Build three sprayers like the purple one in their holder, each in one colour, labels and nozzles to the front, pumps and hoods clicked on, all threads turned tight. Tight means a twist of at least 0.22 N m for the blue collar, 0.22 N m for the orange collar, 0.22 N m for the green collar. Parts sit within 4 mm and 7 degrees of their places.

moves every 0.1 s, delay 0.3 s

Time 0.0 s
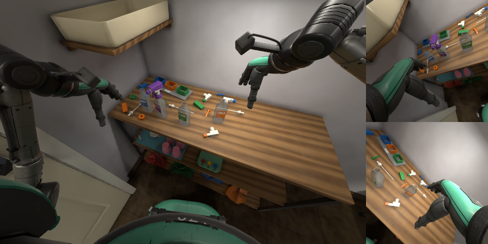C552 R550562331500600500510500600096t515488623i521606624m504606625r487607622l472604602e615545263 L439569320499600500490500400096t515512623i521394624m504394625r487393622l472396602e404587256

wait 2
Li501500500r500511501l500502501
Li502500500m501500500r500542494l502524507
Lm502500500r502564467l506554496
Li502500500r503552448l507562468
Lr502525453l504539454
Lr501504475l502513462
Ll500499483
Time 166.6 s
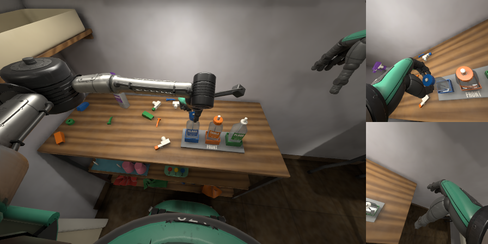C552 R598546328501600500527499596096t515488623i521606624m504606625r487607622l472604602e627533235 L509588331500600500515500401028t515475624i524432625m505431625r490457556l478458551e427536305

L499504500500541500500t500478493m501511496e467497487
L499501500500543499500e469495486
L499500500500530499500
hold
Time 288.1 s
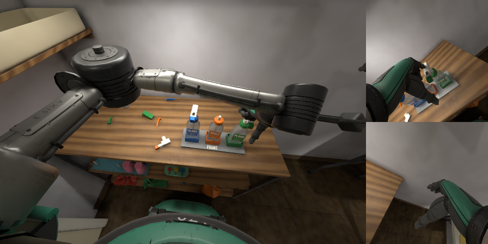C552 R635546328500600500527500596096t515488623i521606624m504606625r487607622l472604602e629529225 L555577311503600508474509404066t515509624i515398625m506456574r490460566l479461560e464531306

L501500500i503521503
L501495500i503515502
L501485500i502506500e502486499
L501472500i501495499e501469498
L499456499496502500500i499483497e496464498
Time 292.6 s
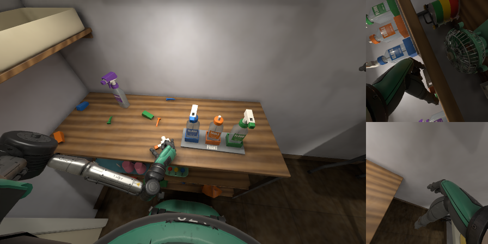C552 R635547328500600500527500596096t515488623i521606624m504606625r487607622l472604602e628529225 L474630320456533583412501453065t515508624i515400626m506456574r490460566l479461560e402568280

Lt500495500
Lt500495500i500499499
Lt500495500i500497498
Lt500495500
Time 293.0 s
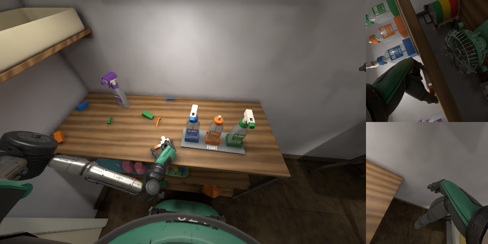C552 R635547328500600500527500596096t515488623i521606624m504606625r487607622l472604602e628529225 L474630320456533583412501453058t515504624i515406627m506456574r490460566l479461560e402568280

Lt500496501
Lt500490501i500505501m500500498r500500497l500500498
Lt500483501i500513502m500500497
Lt500482501i500514502m500500497r500500497l501500497
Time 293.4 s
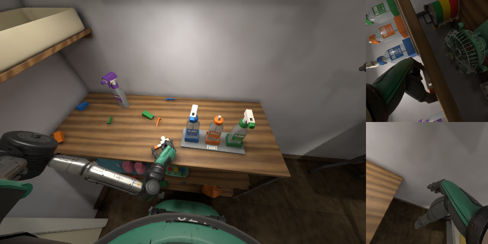C552 R635547328500600500527500596096t515488623i521606624m504606625r487607622l472604602e628529225 L474630320456533583412501453054t515501624i515406627m506456574r490460566l479461560e402568280

Lt501482500m500500497r500500497
Lm500500497r500500497l501499498
Li501513501m500500497r500500497l500500498
Lm500500497r500500497l500500498
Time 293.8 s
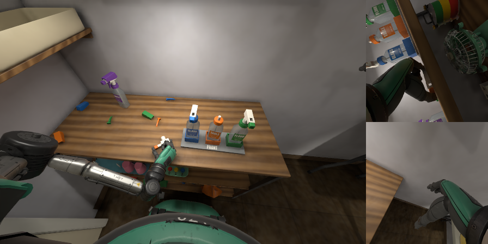C552 R635547328500600500527500596096t515488623i521606624m504606625r487607622l472604602e628529225 L474630320456533583412501453051t515499625i515408627m506456571r490460563l479461557e402568280

hold
L500498500i500513501m500500497r500499497l500499498
L500486500499499498500e497492503
L500473501497497496500m500500497r500499498l500499498
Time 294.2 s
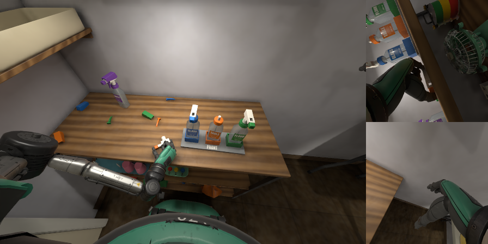C552 R635547328500600500527500596096t515488623i521606624m504606625r487607622l472604602e628529225 L474630320456533583412501453050t515497625i516408627m506456567r490460560l479460554e402568280

L501467504490493489500
L501468509483487482500t500484500m500499498r500499498l500499498
L503463517477481478500
L505458521474479479500e495476509
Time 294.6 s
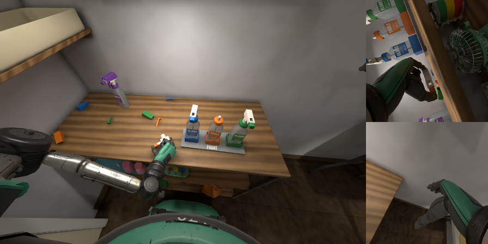C552 R635547328500600500527500596096t515488623i521606624m504606625r487607622l472604602e628529225 L474623320455538581413503450050t515497625i515408627m506456564r490459558l478459552e401565281

L507460520477482483500r499498499e499477512
L508466518481485487500e503482513
L510461521479485488500e509482516
L514450526473482486500e516479522
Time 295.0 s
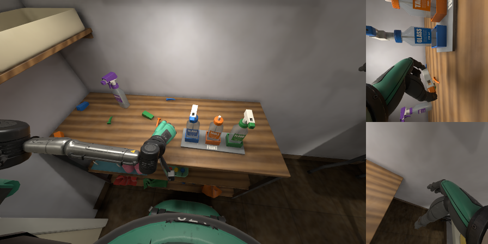C552 R635547328500600500527500596096t515488623i521606624m504606625r487607622l472604602e628529225 L476608327455576548432506427051t515497625i515408627m506455563r490458556l478458551e396555283

L521440526470481484500e524478526
L528437521469483483500e531480528
L534436513471486483500
L539439505474488483500
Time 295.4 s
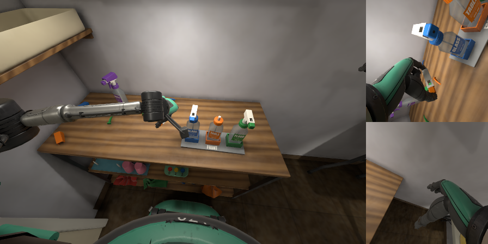C552 R635547328500600500527500596096t515488623i521606624m504606625r487607622l472604602e629529225 L481589335466594508451490413051t515497625i515408627m506455563r490457555l478458551e403547291

L544445495480490482500
L548452486486491482500
L553464478495492481500
L555477473503492481500e519501505
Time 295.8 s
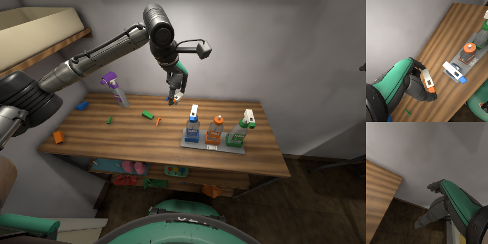C552 R635546328500600500527500596096t515488623i521606624m504606625r487607622l472604602e628529225 L498564336492595470461469413051t515497625i515408627m506455563r490457555l478458551e417540301

L548493475508492484500
L536505481510493488500
L528523487511493490500
L525536490513493490500
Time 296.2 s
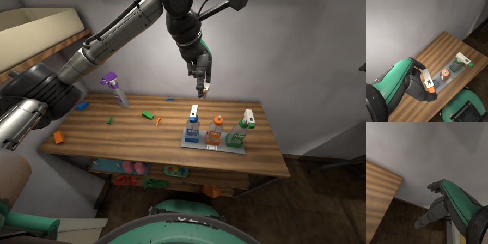C552 R635547328500600500526500596096t515488623i521606624m504606625r487607622l472604602e628529225 L520554327519594471464479409051t515497625i515408627m506455563r490457555l478458551e426541304

L518540492510494492500
L509536495506496495500
L503522498
L500509500501500499500
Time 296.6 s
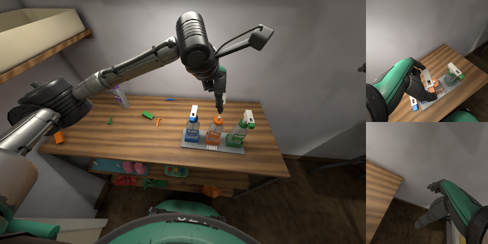C552 R635547328500600500527500596096t515488623i521606624m504606625r487607622l472604602e628529225 L531566324533594488472498404051t515497625i515408627m506455563r490457555l478458551e427549302

hold
hold
L500500500
hold
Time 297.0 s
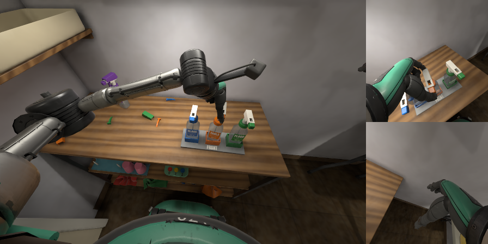C552 R635547328500600500527500596096t515488623i521606624m504606625r487607622l472604602e628529225 L532572324535593491473501404051t515497625i515408627m506455563r490457555l478458551e426553301

L500502500
L499507500499501498500
L499511500
L499512500499501498500
L500510500
L500510500e498501499
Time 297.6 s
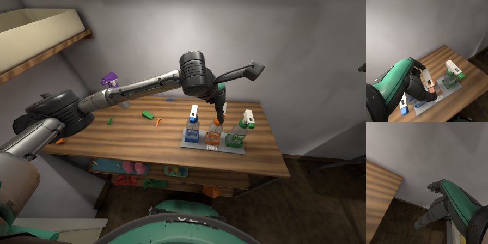C552 R635547328500600500527500596096t515488623i521606624m504606625r487607622l472604602e628529225 L532574324537592489472500404051t515497625i515408627m506455563r490457555l478458551e424555300

L500508500
hold
hold
hold
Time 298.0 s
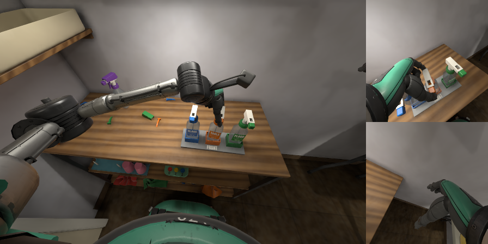C552 R635547328500600500527500596096t515488623i521606624m504606625r487607622l472604602e628529225 L532578324537592489471500404051t515497625i515408627m506455563r490457555l478458551e423556299

Lt500491500i501508501
Lt500499500i500501500
Lt500501500i500499500
Lt500501500i500499500
Lt500502500i500498500
Lt500502501i500498500
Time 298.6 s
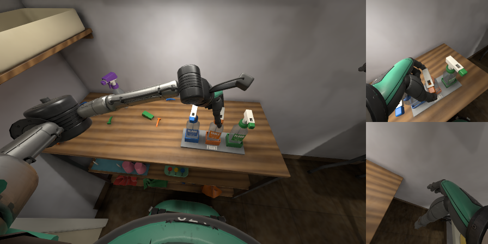C552 R635547328500600500527500596096t515488623i521606624m504606625r487607622l472604602e628529225 L532579324537592489471500404053t515499625i515406627m506455563r490457555l478458551e423556299

Lt500511499i500493498m500501504r500501502l500501501
Li500493498m500502507r500502506l501502505
Li500492498m500501508r500502504l500501504
Li500493498m500500506r501503504l501502504
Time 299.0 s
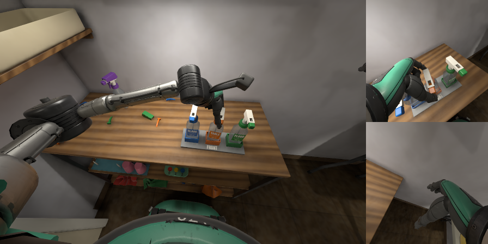C552 R635547328500600500527500596096t515488623i521606624m504606625r487607622l472604602e628529225 L532579324537592489471500404059t515503625i515404627m506455563r490457556l478458551e423556299

Li500496499m500500505r501502504l501501504
Lm500500503l501501504
Lm500500502r500500502
Lr499500502
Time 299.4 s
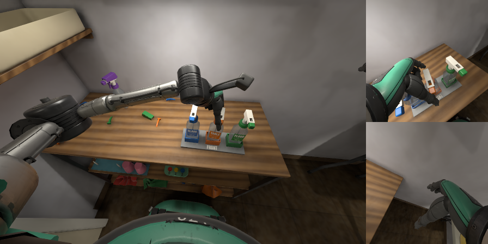C552 R635547328500600500527500596096t515488623i521606624m504606625r487607622l472604602e628529225 L532579324537592489471500404069t515510624i515396624m506457572r490461562l478461556e423556299

Ll500500501
Lr500499501
Lr500499501
hold
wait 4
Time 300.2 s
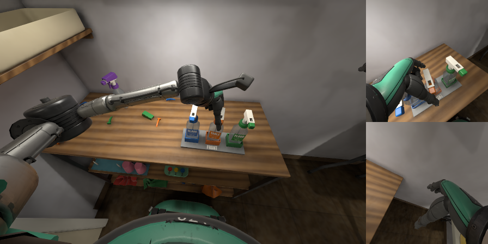C552 R635547328500600500527500596096t515488623i521606624m504606625r487607622l472604602e628529225 L532579324537592489471500404070t515511623i515395624m506457574r490460566l479461560e423556299

L501497499502500505500
L503490499505500515500
L505485498508500523500
L506483497509500526500
L502486491507500522500t500498501i500502501
L495491480504500513500
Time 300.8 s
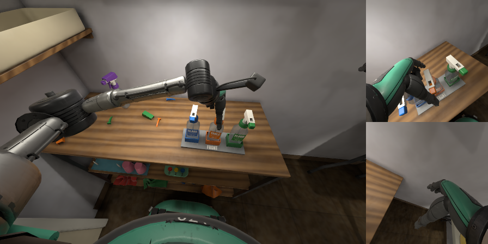C552 R635547328500600500527500596096t515488623i521606624m504606625r487607622l472604602e629529225 L532576323521598494471501404070t515511623i515395624m506457574r490460566l479461560e432550303

L491499475i500503501e503495501
L493506481
L496511490
L499513495
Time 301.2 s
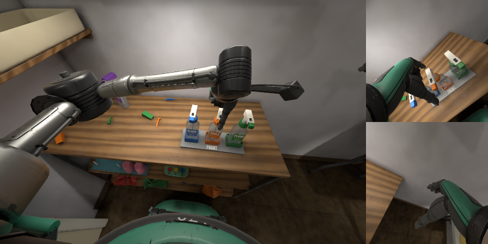C552 R635547328500600500527500596096t515488623i521606624m504606625r487607622l472604602e628529225 L531572318500600501472501404067t515509624i515398625m506457574r490460566l479461560e440544306

L500512497
L499513497
L498516497
L498519498i501505502
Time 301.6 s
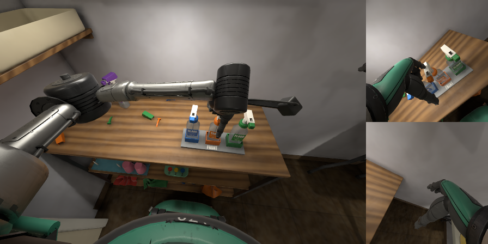C552 R635547328500600500527500596096t515488623i521606624m504606625r487607622l472604602e628529225 L530576314501600502472502404067t515509624i514397624m506457574r490460566l479461560e440545306

L499518499i502509503
L500517500i503512504
Li504515506
Li505519507
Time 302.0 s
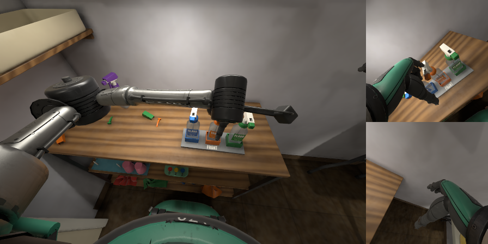C551 R635547328500600500527500596096t515488623i521606624m504606625r487607622l472604602e629529226 L530578314502600506472506404071t515509624i512388621m506457574r490460566l479461560e439547306

Li505523508
Li505525508
Li505527508
L499515499i505529508
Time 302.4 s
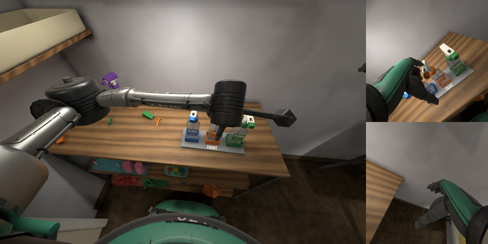C551 R635547328500600500527500596096t515488623i521606624m504606625r487607622l472604602e629529226 L530579314503600507472508404072t515508624i513387620m506457574r490460566l479461560e439547306

L499516499i505529508
Li505529507
L500518500i504529506
Li504527505
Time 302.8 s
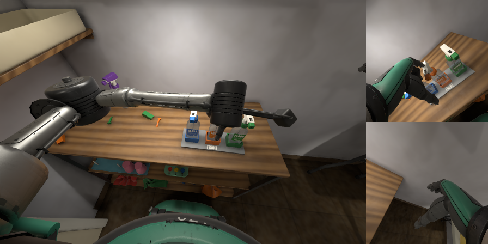C551 R635547328500600500527500596096t515488623i521606624m504606625r487607622l472604602e629529226 L530578314503600508472509404069t515508624i514393623m506457574r490460566l479461560e439547306

hold
L499518499i504526504
L500511500
L500503501
L501496502
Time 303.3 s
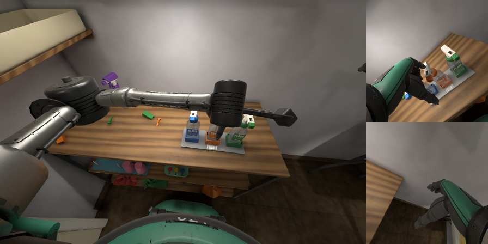C551 R635547328500600500527500596096t515488623i521606624m504606625r487607622l472604602e629529226 L530578315504600509472510404066t515508624i515397625m506457574r490460566l479461560e439547306

L501489501t500496500i500512501e504491502
L500478500t500491502i498503500
L499466501497500502500t500474503i498510500m500500497r500499498l500500498
L495463503499497501500t502455497i501533494r500500497l501500497e501470504
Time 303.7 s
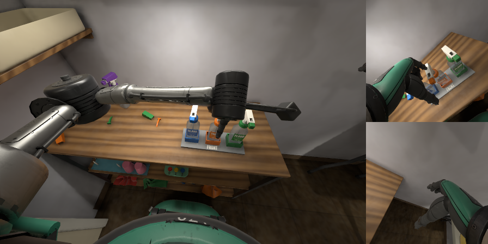C552 R635547328500600500527500596096t515488623i521606624m504606625r487607622l472604602e629529225 L530575315502600506472506404061t515509624i518409628m506457574r490460566l479461560e439545306

L489470506500494501500t500505498i499489497m500500501r500500501l501500500e494461503
L480484512501492502500t500514497i499483497e483463500
L471499519501490502500t499517499i498481500l500500502e477479497
L462512530502488503500t500496499i499505499e470497496
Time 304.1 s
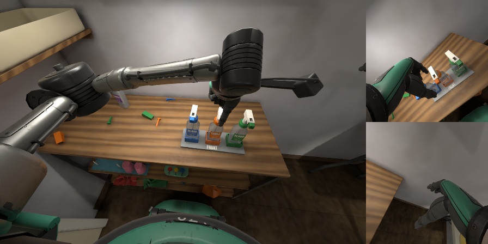C552 R635547328500600500527500596096t515488623i521606624m504606625r487607622l472604602e628529225 L528562315500600502474502403014t516476626i517435626m506457571r490460564l479461558e440533307

L456521540502485503500t500489500i500511500e467507494
L454525546501483503500t500487500i500510500e469510493
L455524548501482502500t500488500i500507500e472509492
L456526548501480502500i500505500e480511494
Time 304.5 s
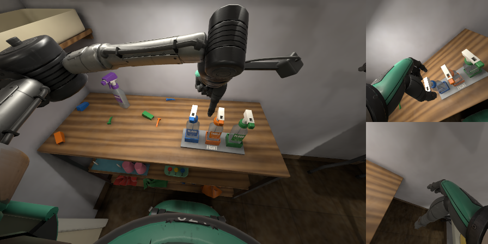C552 R635547328500600500527500596096t515488623i521606624m504606625r487607622l472604602e628529225 L516563325496600504489504401038t515491625i515418626m506457574r490460566l479461560e428529306

L456525549501478501500t500498500i500505500e486509495
L456527548500475501500t500497499i500507499
L456529548500472500500t502479494i503524493m500500498r500500498l500500498
L457534543501467499500t500499500i500502500m500499500r500500499l501500500
